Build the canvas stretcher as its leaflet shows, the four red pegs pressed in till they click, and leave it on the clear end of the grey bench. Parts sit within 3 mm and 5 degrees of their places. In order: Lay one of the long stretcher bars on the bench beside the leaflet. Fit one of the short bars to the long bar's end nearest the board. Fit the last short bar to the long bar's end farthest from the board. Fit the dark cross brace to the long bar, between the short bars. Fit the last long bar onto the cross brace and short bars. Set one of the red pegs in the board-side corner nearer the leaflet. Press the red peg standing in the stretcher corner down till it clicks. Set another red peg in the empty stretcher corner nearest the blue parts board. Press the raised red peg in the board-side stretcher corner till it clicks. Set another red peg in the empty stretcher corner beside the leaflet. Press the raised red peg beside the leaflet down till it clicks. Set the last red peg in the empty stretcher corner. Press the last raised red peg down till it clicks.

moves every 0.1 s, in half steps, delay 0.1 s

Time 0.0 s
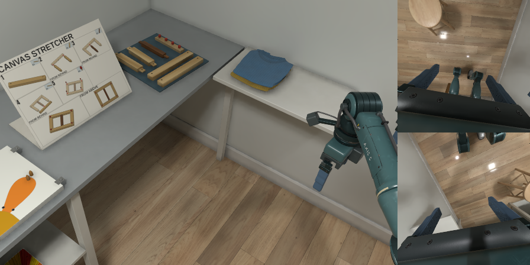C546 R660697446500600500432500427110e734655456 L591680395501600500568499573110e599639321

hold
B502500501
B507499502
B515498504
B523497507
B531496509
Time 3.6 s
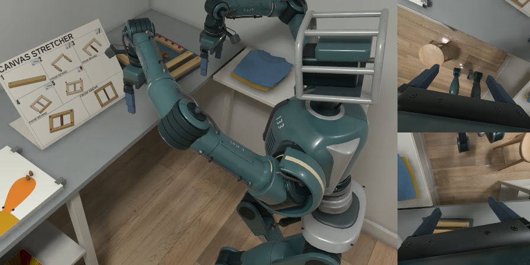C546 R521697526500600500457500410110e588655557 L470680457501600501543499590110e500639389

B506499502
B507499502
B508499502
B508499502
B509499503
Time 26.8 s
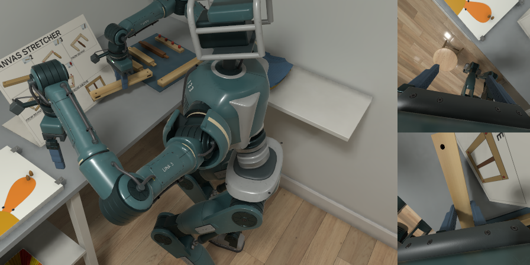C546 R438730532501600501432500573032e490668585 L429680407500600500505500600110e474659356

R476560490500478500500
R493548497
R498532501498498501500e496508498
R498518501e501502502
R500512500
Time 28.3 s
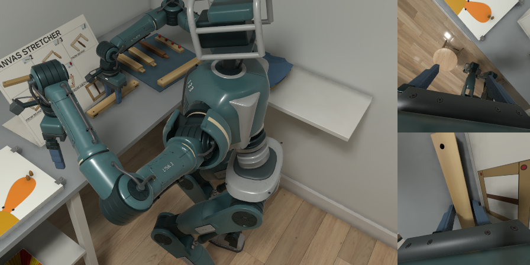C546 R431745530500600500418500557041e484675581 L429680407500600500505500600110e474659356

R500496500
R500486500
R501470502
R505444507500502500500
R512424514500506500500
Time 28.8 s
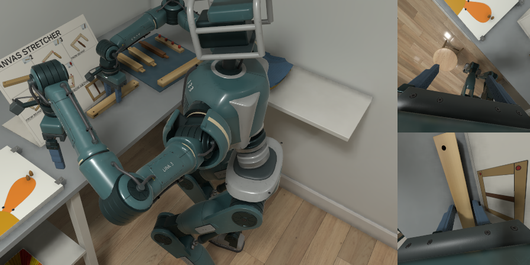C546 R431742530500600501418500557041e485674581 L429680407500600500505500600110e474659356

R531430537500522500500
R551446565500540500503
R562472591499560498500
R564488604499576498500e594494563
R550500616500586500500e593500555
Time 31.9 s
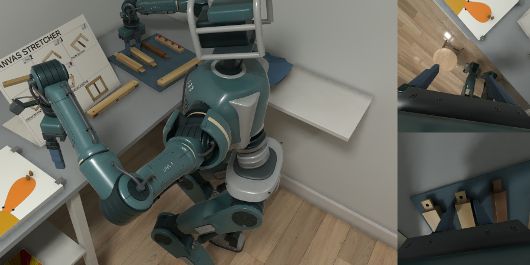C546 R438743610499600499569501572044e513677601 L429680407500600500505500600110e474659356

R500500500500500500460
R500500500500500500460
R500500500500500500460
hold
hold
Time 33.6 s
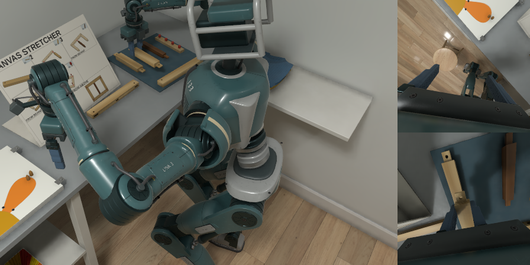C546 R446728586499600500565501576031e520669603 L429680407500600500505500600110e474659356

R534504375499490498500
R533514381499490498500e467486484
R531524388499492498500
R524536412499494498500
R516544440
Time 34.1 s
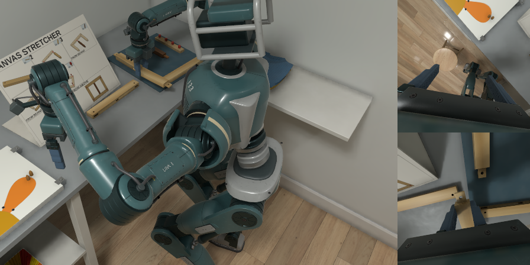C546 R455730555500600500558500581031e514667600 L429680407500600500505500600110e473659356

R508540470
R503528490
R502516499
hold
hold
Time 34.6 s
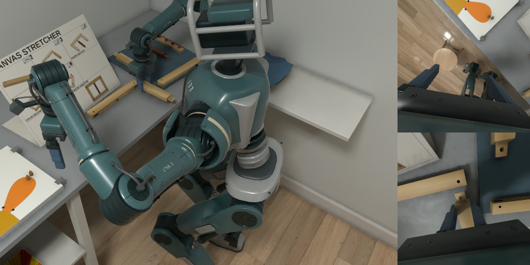C546 R459739544501600500557500582031e509669598 L429680407500600500505500600110e474659356

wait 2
R498508504498500501500
R497520507497500500500
R498528504
R500526500
R500518500
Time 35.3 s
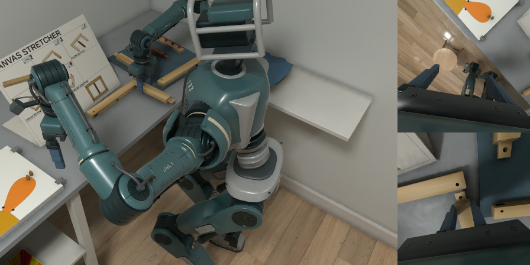C546 R458742545501600498557501582031e509671599 L429680407500600500505500600110e474659356

R498512501
R495506503
R492504506
R487504509
R486504512
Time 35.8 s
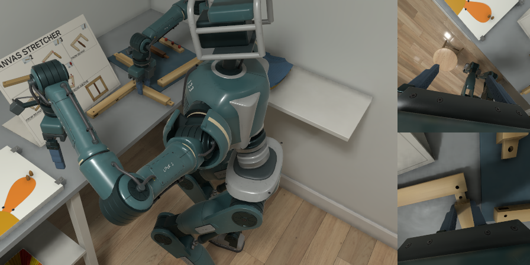C546 R457745546501600499557501582031e509672599 L429680406500600500505500600110e474659356

R485504513
R485504513
R485502510
R489502508
hold
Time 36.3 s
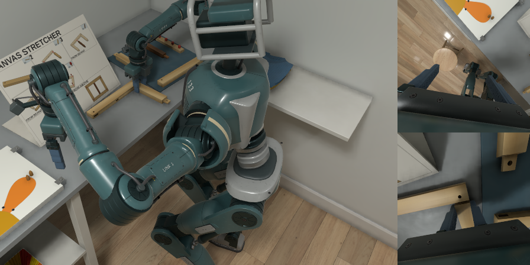C546 R454745548501600499557501582031e508673598 L429680406500600500505500600110e474659356

hold
hold
hold
hold
R500502500500500500510
R500502500500500500509
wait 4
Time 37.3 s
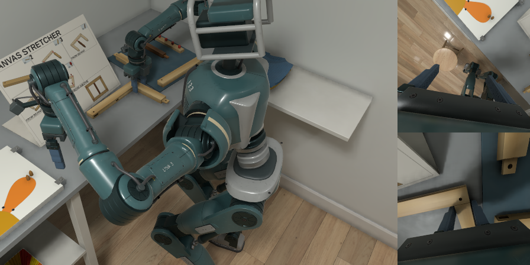C546 R453745549501600499557501582040e507673598 L429680407500600500505500600110e474659356

R500492500
R500480500e504484499
R498462504
R496442508
R485434528
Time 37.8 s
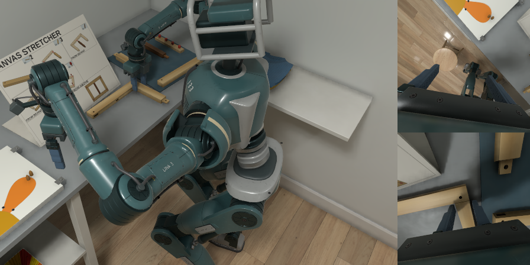C546 R453741549501600499557501582040e508670598 L429680407500600500505500600110e474659356

R470442555500502500500
R457458582500506500504
R448474600500508500500
R444486608503508500500
R444496611503506500500
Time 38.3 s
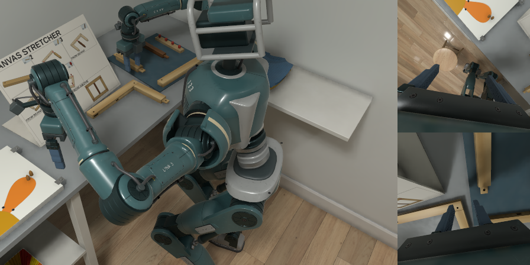C546 R444728565500600498559501580044e511668599 L429680407500600500505500600110e474659356

R444504608503506500500
R445510603503506500500e470504485
R452518588503504500500
R464526570
R476530546501502502500
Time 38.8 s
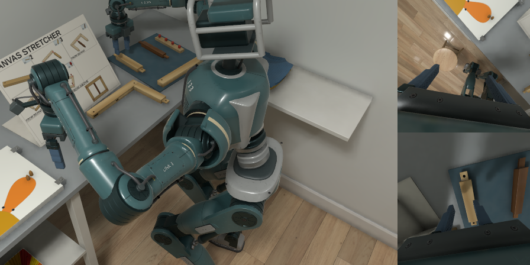C546 R431728589500600499564500577044e505670596 L429680407500600500505500600110e474659356

R488526521
R496518505
R498510501
hold
hold
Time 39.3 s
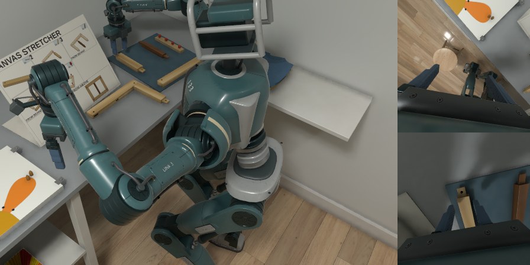C546 R426735597500600499564501576044e502673595 L429680407500600500505500600110e474659356

hold
hold
R502510499
R502522499
R502534499
R500536500
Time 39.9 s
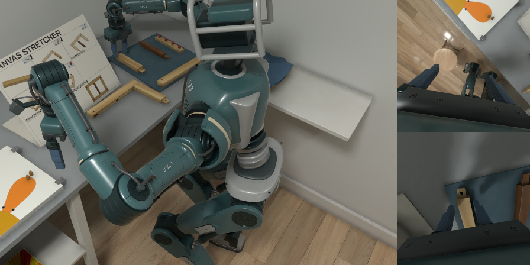C546 R426738597500600500564500576044e502674595 L429680407500600500505500600110e474659356

R500530500
R500522500
R500512500
hold
hold
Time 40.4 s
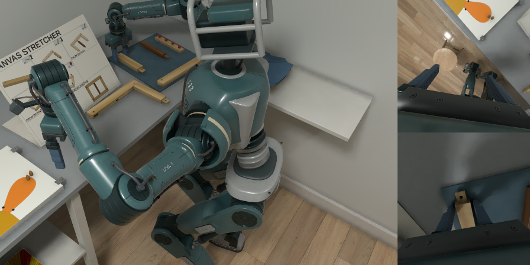C546 R427744597500600500564500576044e501677595 L429680407500600500505500600110e474659356

R500500500500500500460
R500500500500500500460
R500500500500500500461
hold
hold
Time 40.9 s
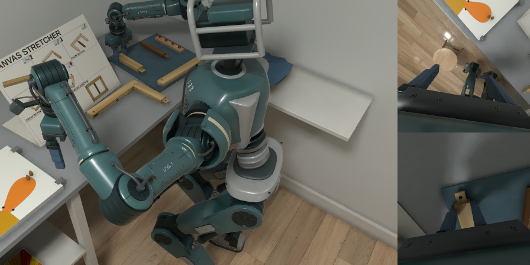C546 R427744597500600500564500576031e501677595 L429680407500600500505500600110e474659356

hold
R500486500
R499470498
R502450496
R509440489
R528444463
R548458436
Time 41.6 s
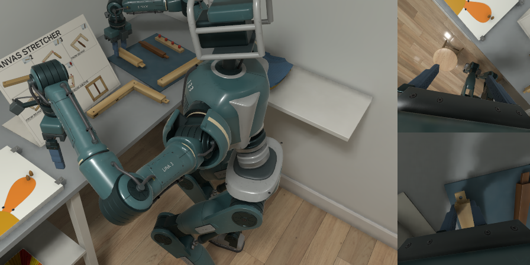C546 R427735596499600500564500577031e503673596 L429680407500600500505500600110e474659356

R566474417499498498500
R571488403
R563496392499496498500e531486510
R550500384499496498500e506482498
R528500377499496498500
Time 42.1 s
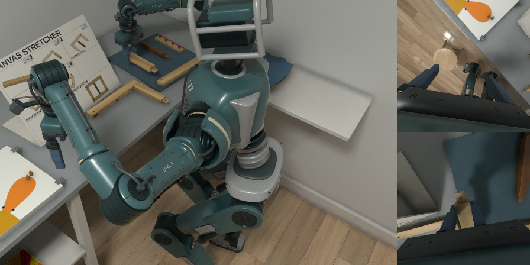C546 R443728575499600500563500578031e514669600 L429680407500600500505500600110e473659356

R507502372499496498500
R487502372499496498500
R474502374498496501500
R462500380498496501500e415482435
R454500383500494500500
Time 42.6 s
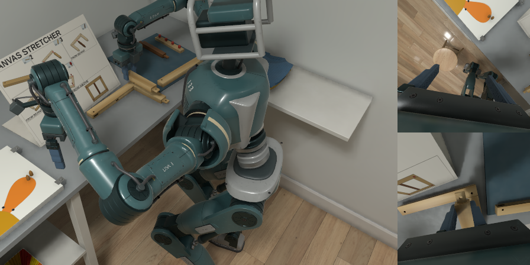C546 R445728542500600500560500580031e501665592 L429680407500600500505500600110e474659356

R448500382
R450504384498496501500
R451512390498496501500
R454522398
R463534421501498502500
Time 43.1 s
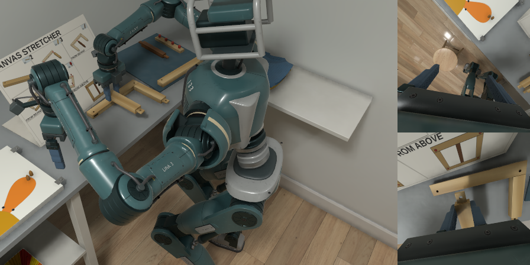C546 R433729512500600500557500582031e480663570 L429680407500600500505500600110e474659356

R475542447
R487538475
R496528491
R500514500
hold
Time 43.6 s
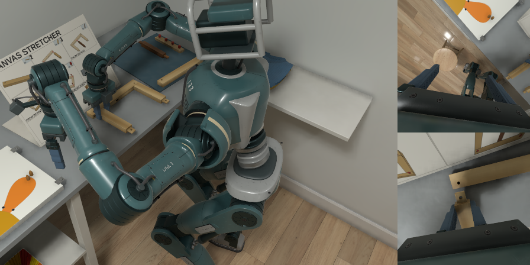C546 R427738499500600500556500583031e472669558 L429680407500600500505500600110e474659356

hold
hold
hold
R500510500497500500500
R500522500496500498500
R501528502
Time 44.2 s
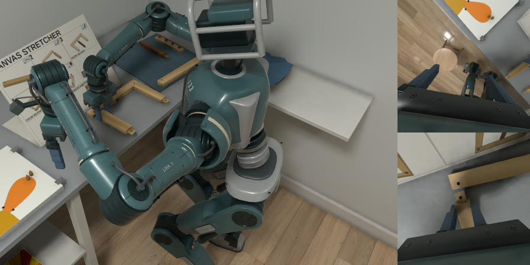C546 R427739499500600500556500583031e472670558 L429680406500600500505500600110e474659356

R501526502
R500520500
R498514501
R493506505
R490504507
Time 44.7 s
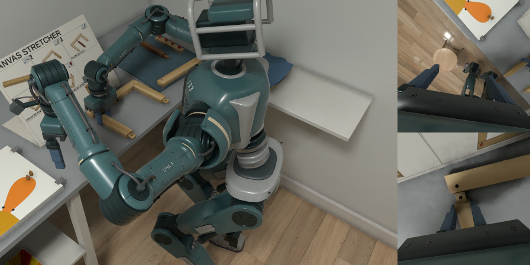C546 R427745499501600499556501583031e471673558 L429680407500600500505500600110e474659356

R489504508
R487504509
R484504512
R482504513
R486504512
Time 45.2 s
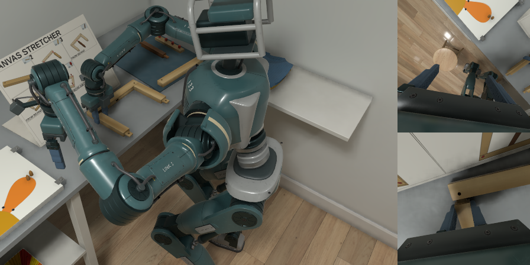C546 R424745501501600499556501583031e471674558 L429680406500600500505500600110e474659356

R491502509
R495502506
R497502502
hold
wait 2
R500502500500500500510
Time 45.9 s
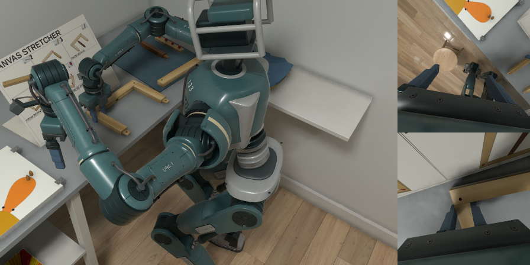C546 R422745503501600499556501583031e471674558 L429680407500600500505500600110e474659356

R500502500500500500509
hold
hold
R500492500
R500480500
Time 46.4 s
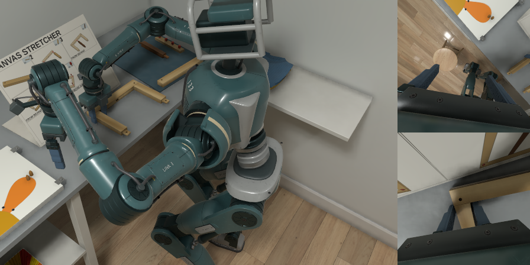C546 R422745503501600499556501583040e471674558 L429680407500600500505500600110e474659356

R502458503
R504436509e513458508
R514430530e524458530
R530440562e539464558
R542458590500502500494
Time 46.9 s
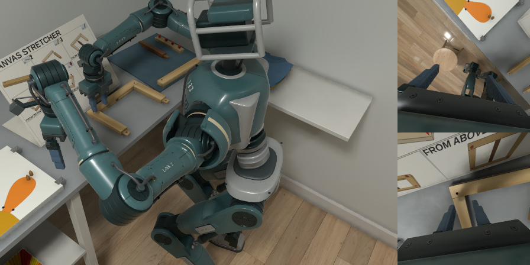C546 R424732507500600499556501583040e474667561 L429680406500600500505500600110e474659356

R550476609
R552492615499504498500
R547498619499504498500
R541500620502504499500
R538500623502504499500
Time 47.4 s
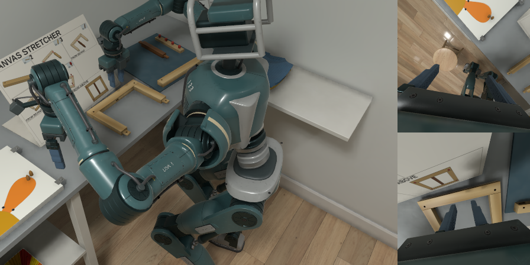C546 R435728533500600498558501581034e491664584 L429680407500600500505500600110e474659356

R533502623e575508554
R529502624500504500500
R525500625
R523500626502504499500
R521500627502504499500
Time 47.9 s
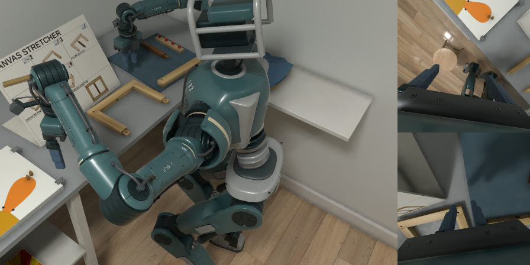C546 R443727569500600499561501579034e511667599 L429680407500600500505500600110e474659356

R519500627502504499500
R519500627502504499500
R519502627e529506509
R517504625501504502500
R516508619
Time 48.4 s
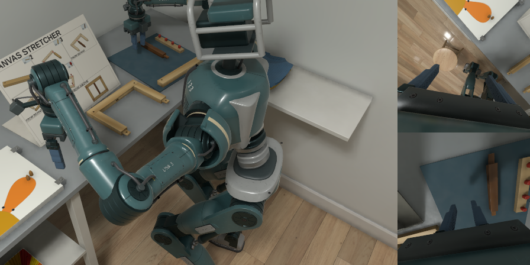C546 R447728603500600499564500577034e522671604 L429680407500600500505500600110e474659356

R515516604
R512524582502500499500
R507526554
R504526527
R501520509
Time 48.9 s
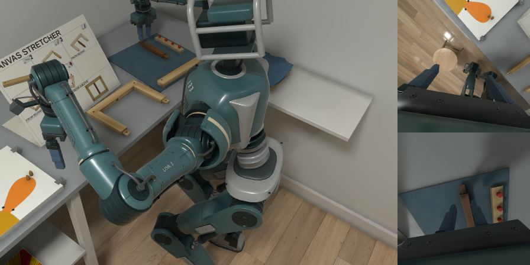C546 R450733624500600499565500576034e523675604 L429680407500600500505500600110e474659356

hold
hold
hold
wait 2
R498510501
R497522502498500501500
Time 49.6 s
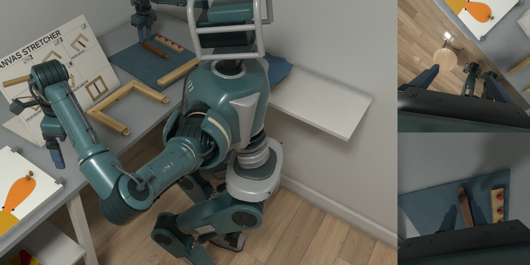C546 R450735625500600500565500576034e523676604 L429680407500600500505500600110e474659356

R497532500
R499534498
R500528500
R500520500
R500510500
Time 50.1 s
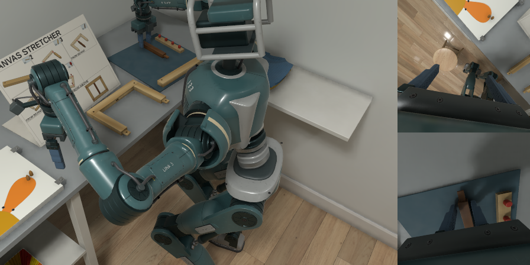C546 R450742625500600499565501576034e522678605 L429680407500600500505500600110e474659356

R500504500
hold
R500500500500500500466
hold
hold
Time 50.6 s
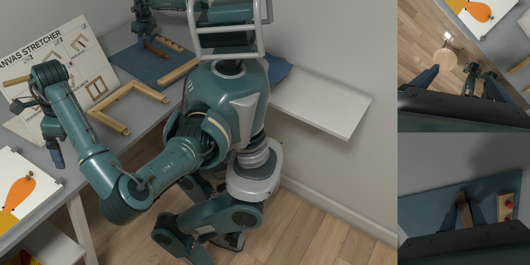C546 R450743625500600499565501576028e522679605 L429680407500600500505500600110e474659356

hold
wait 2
R500488500
R500472500
R499454496
R499444488e508472497
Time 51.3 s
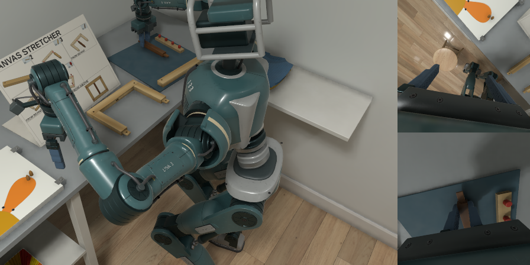C546 R450741625499600499565501576021e522678605 L429680407500600500505500600110e474659356

R497446461e509474499
R494456429e507480500
R491472401e507488500
R491484387500498500500e502490499
R489492378500496500500e492488496
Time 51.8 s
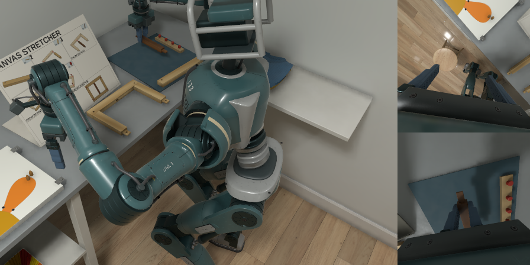C546 R449729611499600500565501576021e524673604 L429680407500600500505500600110e474659356

R488496376497494500500e483486493
R490500375
R490500375499496498500
R489500378500496500500
R489500378500496500500
